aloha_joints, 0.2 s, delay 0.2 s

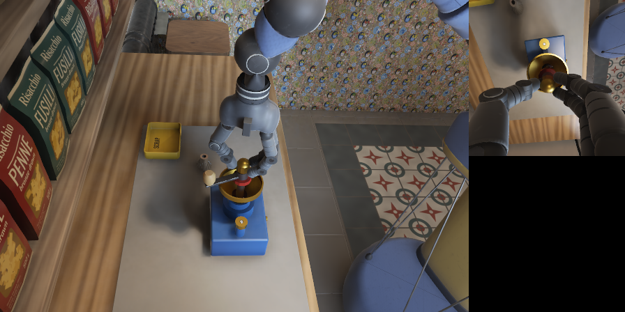R joints 126 28 -121 98 -73 28 5, 794 -157 242, 1 0 -100, -88 48 0, 22, tips 0 -23 175, 15 20 177, -15 22 178. Torso joints 593. Camera 1049 344 843, -29 -63 -72, -93 36 7
[2.196, 0.489, -2.108, 1.717, -1.276, 0.496, 0.087, 0.14, 0.000, -0.023, 0.175, 0.015, 0.020, 0.177, -0.015, 0.022, 0.178, 0.593]

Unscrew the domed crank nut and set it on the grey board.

[2.147, 0.509, -2.027, 1.709, -1.352, 0.459, 0.866, 0.14, 0.000, -0.022, 0.175, 0.015, 0.020, 0.177, -0.015, 0.022, 0.177, 0.592]
